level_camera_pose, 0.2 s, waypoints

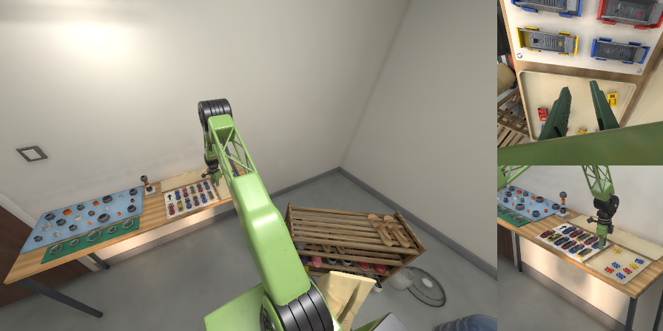R -247 880 910, 0 100 0, -75 0 66, 33. Base. Camera 931, 0 61 79, 100 0 0
R438720477500600500425500566033 B500500500

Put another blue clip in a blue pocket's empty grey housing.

R453720480500600500450500587033 B500499500
